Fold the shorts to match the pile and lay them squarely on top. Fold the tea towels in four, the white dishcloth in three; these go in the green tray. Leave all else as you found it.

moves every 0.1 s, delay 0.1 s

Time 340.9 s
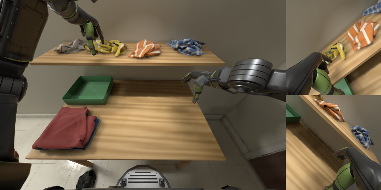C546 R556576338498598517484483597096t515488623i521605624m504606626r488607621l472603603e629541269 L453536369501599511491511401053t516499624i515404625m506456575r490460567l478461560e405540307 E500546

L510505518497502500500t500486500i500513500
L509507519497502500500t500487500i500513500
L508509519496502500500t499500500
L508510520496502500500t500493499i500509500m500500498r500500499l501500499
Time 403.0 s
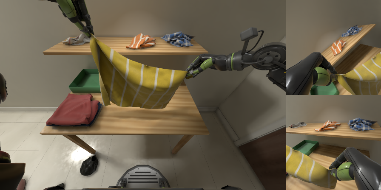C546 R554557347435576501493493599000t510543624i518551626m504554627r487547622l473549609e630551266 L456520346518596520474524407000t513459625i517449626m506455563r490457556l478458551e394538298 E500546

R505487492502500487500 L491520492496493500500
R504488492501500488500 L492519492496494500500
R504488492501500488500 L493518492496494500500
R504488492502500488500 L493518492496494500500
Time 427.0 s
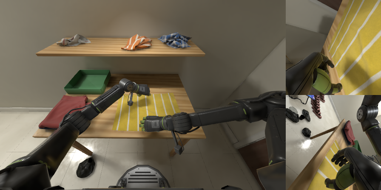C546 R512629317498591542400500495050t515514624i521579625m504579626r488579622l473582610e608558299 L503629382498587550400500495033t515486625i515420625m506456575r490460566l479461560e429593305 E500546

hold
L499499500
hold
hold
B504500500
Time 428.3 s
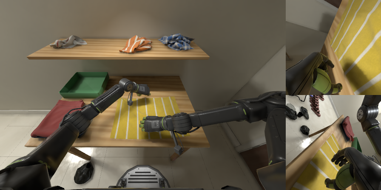C546 R512629316498591542400500495050t515514624i521579625m504579626r488579622l473582610e608558298 L502629381498587550400500495033t515486625i515420625m506456575r490460566l479461560e428593304 E500546

hold
hold
hold
hold
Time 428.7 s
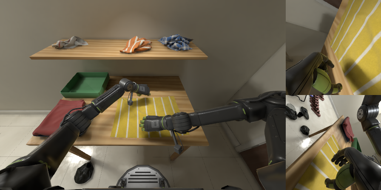C546 R512630317498591542400500495050t515514624i521579625m504579626r488579622l473582610e607558299 L502630382498587549400500495033t515486625i515420625m506456575r490460566l479461560e429593304 E500546

hold
hold
R499505498 L502505500
R499511497 L505511502
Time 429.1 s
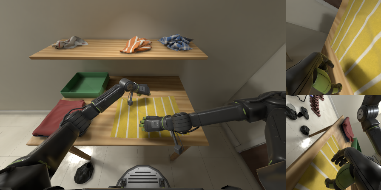C546 R512630317498591542400500495050t515514624i521579625m504579626r488579622l473582610e607559299 L503630382498587550400500495033t515486625i515420625m506456575r490460566l479461560e430593305 E500546

R499515495 L506514502
R499516495 L506516501
R499517497 L504517500
R499516498 L502516499501499500500
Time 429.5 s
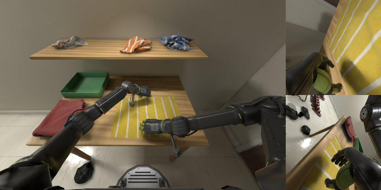C546 R512637315498591542400500495050t515514624i521579625m504579626r488579622l473582610e607565298 L505637383498587550400500495033t515486625i515420625m506456575r490460566l479461560e433595304 E500546

R498515498500499500500 L500515499
R499513499 L499513499
R500507499 L499507499
R500502499 L500501499
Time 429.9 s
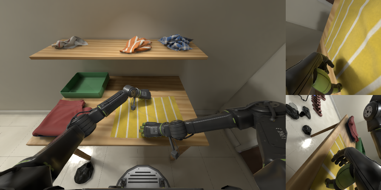C546 R512643315498591542400500495050t515514624i521579625m504579626r488579622l473582610e606569298 L505644383497586550400500495033t515486625i515420625m506456575r490460566l479461560e435597303 E500546

hold
hold
hold
R499500500 L499500500
R499501500
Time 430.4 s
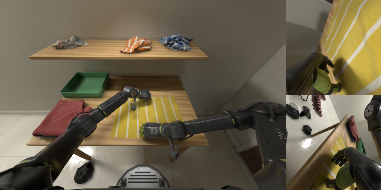C546 R512644315498591542400500495050t515514624i521579625m504579626r488579622l473582610e606569298 L505644384497586550400500495033t515486625i515420625m506456575r490460566l479461560e435597303 E500546

R499501500 L500501500
R499501500 L500501501
R500501500 L499501501
R500501500 L499500500
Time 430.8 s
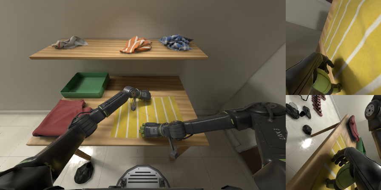C546 R512645315498591542400500495050t515514624i521579625m504579626r488579622l473582610e606570298 L505645384497586550400500495033t515486625i515420625m506456575r490460566l479461560e436597303 E500546

R500502500 L499501500
R499502500 L500501500
R500502501 L500501500
R500502501i501501500 L499501501t500499499
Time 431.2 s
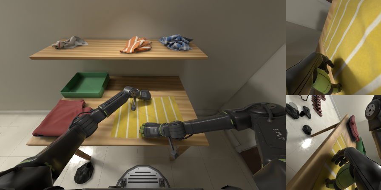C546 R511645316497591542400500494050t515514624i520578625m504579626r488579622l473582610e606570298 L506645385497586550400500495033t515486625i515420625m506456575r490460566l479461560e436597303 E500546

hold
Ri501502500 L499501500
R500501500i501502501 L499501500
hold
Ri501503501 L499501500
R500502500 Li500501500
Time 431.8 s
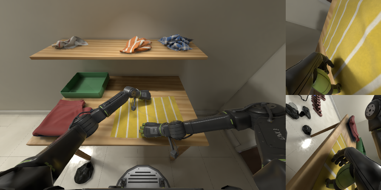C546 R511645316497591542400499494050t515514624i521578625m504579626r488579622l473582610e606570298 L505646386497586550400500495033t514486624i515420625m506456575r490460566l479461560e437597304 E500546

hold
Lt502499501
Ri500504500 Li501501500
hold
L499502499
R500502500500500502500 L499502497499499501500t502499500i500499500
R501502501500499504500i501504501 L499502495499499503500
Ri501504501 Lt502499500
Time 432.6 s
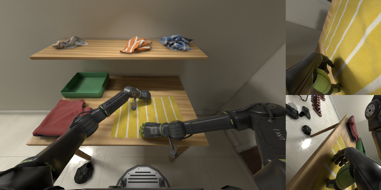C546 R511645316495591542400498494050t515514624i521578625m504579626r488579622l473582610e606571297 L506646385496586550400499494032t514486625i515421625m506456575r490460566l479461560e437597304 E500546

Rt501501500i500501500 L499503497
Ri500499500 L499504498
hold
Ri500498500 Li501500500
Rt501501501 L499504499
R500502500i500497500
Rt502501501 Li502500500
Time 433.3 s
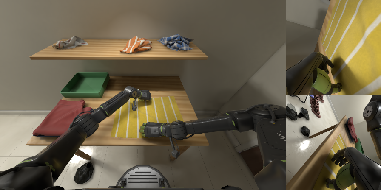C546 R512645316493591542400496493050t514514625i521580626m504579626r488579622l473582610e607571297 L506646385494586550400497493032t515485625i514421625m506456575r490460566l479461560e437597304 E500546

Ri500498499 L499503498
hold
Lt500500499i502501501
hold
Rt503501500i500501501
R500502501500499501500 Lt500501500
hold
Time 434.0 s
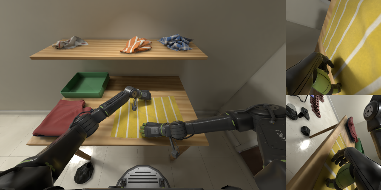C546 R512645316493591542400496493050t515514625i521579626m504579626r488579622l473582610e607570297 L506646385495586550400498493032t516485624i515421626m506456575r490460566l479461560e437597304 E500546

hold
Rt501505500i500495500m500495500r500495500l500497500 Lt500495501i501506500
R500502500500500499500 L498504498500500500500i500506500
R499502500500500498500t500505500i500494500m500494500r500494500
Rt500505500i500494500m500494500r500494500l500497500 L497503499499500500500t500495500i500507500
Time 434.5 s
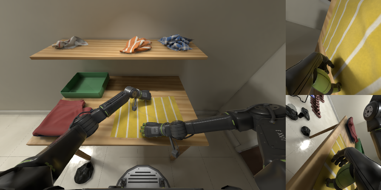C546 R511645316494591542400497493043t515517625i521577626m504575626r488575622l473580610e606570298 L506646385495586551400499493028t514483625i514423626m506456575r490460566l479461560e436598304 E500546

Rt500505500i500494500m500494500r500494500 Lt501495500i501507500
Rt500505500i500493500m500494500r500494500l500497500 Lt501495500i501507500
Rt500505500i500492500m500494500r500494500l500497500 Lt501494500i501508500
R502503500t500505500m500494500r500494499 Li501509499
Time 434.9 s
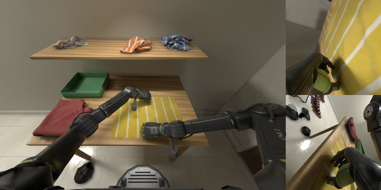C546 R511645316494591542400497492032t515523625i520573626m504567626r488568622l473577610e606570298 L506646385496586550400499493023t514479625i514427626m506456575r490460566l479461560e437597304 E500546

Rt500505500i501490499m500494500r500494499l500497500 Lt501494499i501510499
Rt500506500i501490499m500494500r500494500l500496500 Lt501494499i501509499
Rt500506500i501490499m500494500 Li501507500
Rt500505500i501491499m500494500r500496500l500496500 L498504499t501497500i501508499
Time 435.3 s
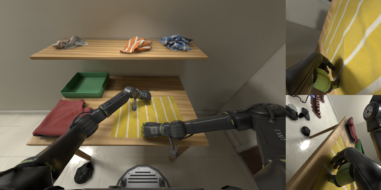C546 R511645316493590542400496492019t515529625i521568626m504560626r488560622l472572610e607570298 L506646385496586550400499494013t515473624i515433626m506456575r490460566l479461560e437597304 E500546

Rt500506500i500490499m500494500r500495500l500495500 Lt500497500i501509499
Rt500506500i500491499m500494500r500495500l500495500 Li501509499
Rt500506500i500490499m500494500r500495500l500494500 Lt500497500
R502503500t500506500i500490499m500494500r500495500l500494500 Lt500497500i501509499
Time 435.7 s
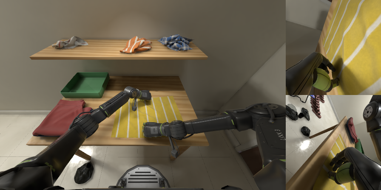C546 R511645316493590542400496492006t515536625i520562627m504552626r488555622l472567610e607570298 L506645385496586550400500494008t515470624i515437627m506456575r490460566l479461560e437597304 E500546

Rt500506499i501490498m500495499r500495500l500494500 Lt500497500i501510499
Rt499507499i501490498r500495500l500494500 Lt500497500i501510499
Ri500491498r500496500l500494499 Lt500497500i502511498
Rt499505500l500493499 Lt500497500i502512497
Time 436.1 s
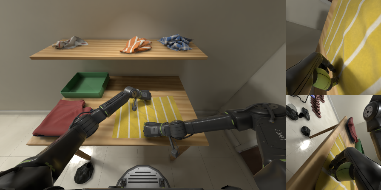C546 R511645317494590542400497493000t515542625i521554626m504548626r488549622l472559610e606570298 L506645385497586550400500494003t515466624i515440627m506456575r490460566l479461560e437597304 E500546

Ri500493498l500494500 Lt500497500i502511497
Rt501508497i500494498m500497499l501493500 L496504498t500496501
Rt502517494i499488496m501494498 Lt500501500
Rt502524490i498485494m501493496 L497504499
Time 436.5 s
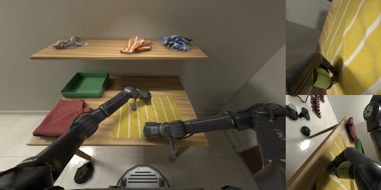C546 R511645317494590542400497493000t515543625i522553626m504548626r488547622l472551609e606570298 L506646385496586550400499494000t515462625i517448626m506456575r490460566l479461560e437597304 E500546

Rm501493496l500499500
Rt502522491 Lt500499500i500500499
Lt500491498i501507498m500500498r500500499l500500499
Lt502484495i503514494m500500497r500500497l500500497
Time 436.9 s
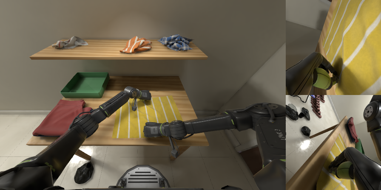C546 R511645316494591542400497493000t515545625i521553626m504547626r488547622l472549609e606570298 L506646385496586550400499494000t515464624i517449625m506456575r490460566l479461560e437597304 E500546

Lt502481492i504519491m500500497
Lt502483493i503520491m500500497r500500497l501500497
R499499500500500500500 L499499500500500500500i502519491m500500497r500500497l501499498
L499498501i503518492m500500497r500500497l501499498
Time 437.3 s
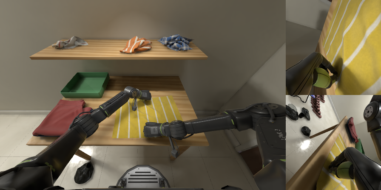C546 R511645316494591542400497493000t515545625i521553626m504547626r488547622l472549609e606570298 L506646385496586550400499494000t514459623i517451625m506456571r490460563l479460556e437597304 E500546

Lm500500497r500500497l500500498
Lm500500497r500500497l500500498
Lm500500497l500500498
Lt503483493m500500497r500499497l500499498
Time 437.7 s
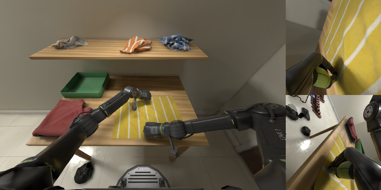C546 R511645316494591542400497493000t515545625i521553626m504547626r488547622l472549609e606570297 L506645385496586550400499493000t514460623i518451625m506456567r490460559l479460554e437597303 E500546

R500499498 L500498499m500500497l500499498
R500495499 L499494499m500499498
R500490499 L499489498m500499498r499499499l500499499
R499487499t500498500i500498499m500503500r500504500l500504500 L499487498t503486495i502515493m500499498r499499499l500499499
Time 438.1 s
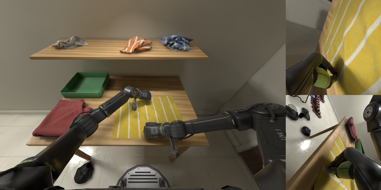C546 R511644316494591542400497493000t515545625i521553626m504547626r488547622l472549609e607569297 L506644385496586550400499494000t514459623i518451625m506456564r490459557l479459551e436597303 E500546

R499486499t500497500i501499500m499503500 L499486498t502496499i501505498m500499497r500499498l500499498
R500485499t500497499 L500485499t501500500i500501500m500500499r500498499l500500499
R500485500t500500499i500498499 L500484499m500501503r500499502l501501502
R500484499t500502499i500497499 L499484498m500501505r500500503l501501503
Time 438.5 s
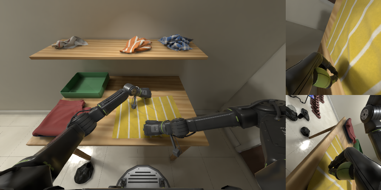C546 R511638316494591542400497493000t515542624i522553626m503550626r488551622l472553609e608564298 L506638384496586550400499493000t514461624i518449625m506455561r490457555l478458550e434595305 E500546

R500484499t500504499i500497499 L499484498m500501505r500501504l501501503
R499485499t500505499m501499499 L499484498l500501502
R499486498i499497499 L499485498m500500502r500501502l500501502
R499487499t501503499 L499487498
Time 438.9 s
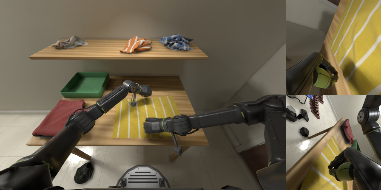C546 R511631316494591542400497493000t514543624i522552626m504550625r488551622l472553609e608559298 L506631384496586551400499493000t514461624i518450625m506456567r490458559l479459554e433593306 E500546

R499489499 L499489499
R499493499 L500492499
Rt501504499 L500497499
Ri500497499
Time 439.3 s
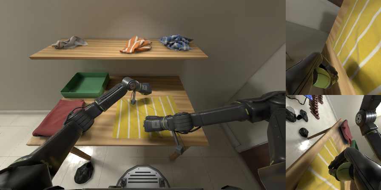C546 R511628316494591542400497493000t515542624i521552626m504550625r488551622l472553609e609557298 L506628384496586550400499493000t514461624i518450625m506456568r490459560l478460555e433592306 E500546

hold
hold
hold
Rt500503499 Li500503499
hold
hold
hold
hold
hold
hold
Lt501497499
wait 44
Lt501500500i500498500m500501502
Lt500512502i499482503m499503514r500504506l501501502
Lt500530504i498462503m498485543r499502530l503505517
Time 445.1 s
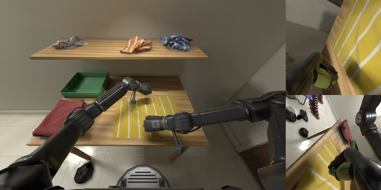C546 R511628316494591542400497493000t514543624i522552626m504550625r488551622l472553609e608557298 L506628384496586550400499493000t515463624i517446626m506458572r490460561l479460555e433592306 E500546

Lt500542501i502454500m498452553r496469558l500491544
Lt501539497i504468498m498439540r494436553l495456550
Li502480496m499452515r498439529l490436531
Li503490497m500479502l494448506
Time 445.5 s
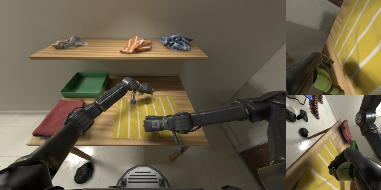C546 R511628316494591542400497493000t514543624i522552626m504550625r488551622l472553609e608557298 L506628384496586550400499493092t515508624i519400626m504402626r486409624l475424610e433592306 E500546

Lm500492499r502487498l498476494
Li502497499r501492499l500490495
B500499500
B500492499
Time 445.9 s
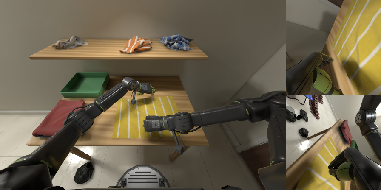C546 R511628316494591542400497493000t514543624i522552626m504550625r488551622l472553609e609557298 L506628384496586550400499493096t515512623i521397625m504394625r488394622l472399604e433592306 E500546

B501479497
Ll500498499 B502466495
B502456493
B502451492
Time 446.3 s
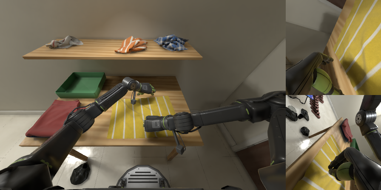C546 R512628316494591542400497493000t514543624i522552626m504550625r488551622l472553609e610557298 L507628384496586550400500494096t515512623i521397625m504394625r488394622l472396602e434592306 E500546

R501499499 B502452493
B502458494
B502468495
B501482497
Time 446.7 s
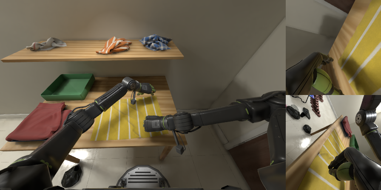C546 R510628316493591542400496493000t514543624i522552626m504550625r488551622l472553609e606557298 L505628384496586550400499493096t515512623i521397625m504394625r488394622l472396602e430592306 E500546

hold
hold
hold
hold
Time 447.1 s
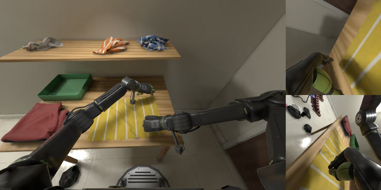C546 R511628316494591542400497492000t514543624i522552626m504550625r488551622l472553609e609557299 L506628384496586550400500493096t515512623i521397625m504394625r488394622l472396602e433592306 E500546

hold
hold
hold
hold
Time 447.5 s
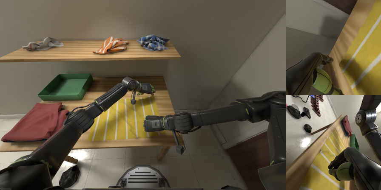C546 R511628316494591542400497493000t514543624i522552626m504550625r488551622l472553609e608557298 L506628384496586550400499493096t515512623i521397625m504394625r488394622l472396602e432592306 E500546

hold
hold
R490501499497500499500i500498499 L489500499496500500500t500496501i500503500m500505500r500504500l500503502
R480502498493499499500t500494500i500506501m499508501r499508501l498508502 L478502498492499499500t500489501i500511500m500513500r500512500l500509505
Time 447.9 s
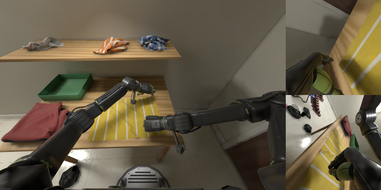C546 R510628316494591540400497493000t514543624i522552626m504550625r488551622l472553609e606557300 L504628384496588548400499493096t515511623i521398625m504395625r488395622l472396602e432592306 E500546

R474503498492499499500t500475502i501525503m499521503r499522502l498519503e470489523 L472503499490499498500t500492501i500510500m500513500
R472504498491500498500t500461500i501533501m500538500r500533501l499532500e464483525 L469503499489499499500t500494500m500505500r500504500l500504502
R470503498490500498500t500465499i499529499m501530499r501532499l502526498e460482524 L467503498488499499500t499495500i500501499m500503500r500504500l500503501
R469504498490499498500i499517497m501517498l501520496e454477522 L466504498487499499500t500491501i500502500m500503500
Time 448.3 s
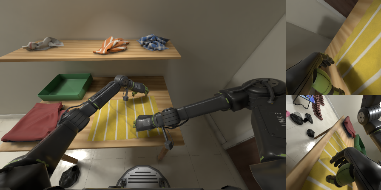C546 R498630315496596527400498492059t515509625i522583628m504583626r487583624l471582611e592551310 L491631382497594533400500492079t515501624i521408625m504406625r488404622l472404607e427590306 E500546

R468504498490499498500t500493499i499509498m500508499r500510498l502509498e454479518 L466503499487499498500t500497500i500501500m500502500
R469505498489499498500e452481514 L465504498487499499500i500499500l501502501
R471504497489499498500l501503499e454480510 L467504498487499499500i500499500l500500501
R471502497491499499500e452478506 L471501500489499499500
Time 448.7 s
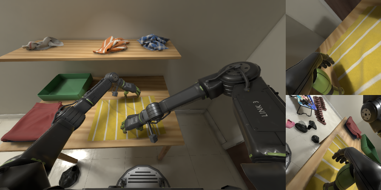C546 R484633314499599510400500490074t515502624i521591626m504591625r487593622l472592608e571542317 L476633382499599514400501490075t515498624i521408625m504408625r488408622l472406608e425587307 E500546

R475505493493499500500e432458497 L479505498491500500500
R486501499496500500500e418440483 L485501498494500500500
R493499504497501499500e440460482 L487499498495499500500
R494500501497501499500e471489491 L489501498496499500500
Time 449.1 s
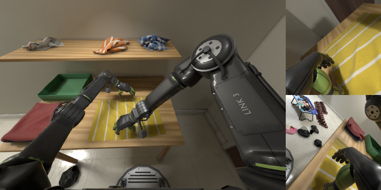C546 R477634314500600502401500490074t515502624i521591626m504591625r487593622l472593608e543523312 L468634381500600502401500489075t515498624i521408625m504408625r488408622l472408608e426584309 E500546

R497501498e490500498 L496500499498500500500
Re497501500 L501499500
hold
hold
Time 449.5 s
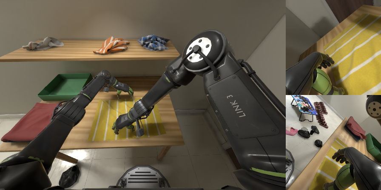C546 R476635313501600500400501490074t515502624i521591626m504591625r487593622l472593608e540523312 L467634381500600500401500489075t515498624i521408625m504408625r488408622l472408608e426583309 E500546

L500499498
hold
R501499497 L502499498
hold
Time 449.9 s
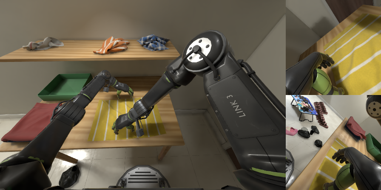C546 R476634313501600500400501490074t515502624i521591626m504591625r487593622l472593608e541523312 L467635381500600500401500489075t515498624i521408625m504408625r488408622l472408608e426583309 E500546

hold
hold
R502505499e502508503 L499504499500499500500
R504511499e506515506 L498510499500498500500
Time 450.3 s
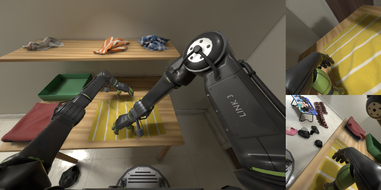C546 R476635313501600500401501490074t515502624i521591626m504591625r487593622l472593608e542525313 L467635381500600500401500489075t515498624i521408625m504408625r488408622l472408608e426583309 E500546

R504513499e507517507 L498513499500498500500
R504512499e506516506 L498512500500498500500
R504512499500499500500e505516505 L498512499500498500500
R503512499e504514504 L498511499501498500500
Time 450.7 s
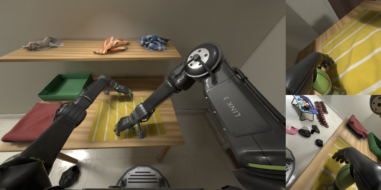C546 R477642313501600500401501489074t515502624i521591626m504591625r487593622l472593608e545532316 L465642381500600500401500486075t515498624i521408625m504408625r488408622l472408608e427585308 E500546

R502507499e501509502 L498506499
Re499501500
hold
R501499499
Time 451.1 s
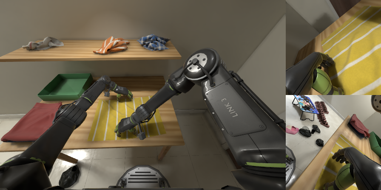C546 R477643313501600500401501489074t515502624i521591626m504591625r487593622l472593608e546534316 L465643381501600500401501485075t515498624i521408625m504408625r488408622l472408608e427586308 E500546

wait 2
R501499500
L502498499
R501498500
hold
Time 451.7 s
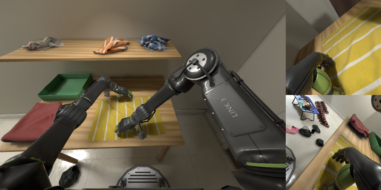C546 R478643313501600500401501489074t515502624i521591626m504591625r487593622l472593608e545534316 L465643381501600500401501485075t515498624i521408625m504408625r488408622l472408608e427586308 E500546

hold
hold
R501500499 L501499499
R501501499 L501501499
R501502499 L501502499
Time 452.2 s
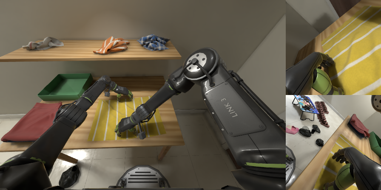C546 R478644313501600500401501489074t515502624i521591626m504591625r487593622l472593608e545534316 L465644381500600500401501485075t515498624i521408625m504408625r488408622l472408608e427586308 E500546

R501502499 L501502499
R501502499 L501502499
R501503499 L501502498
R501503499 L501502498
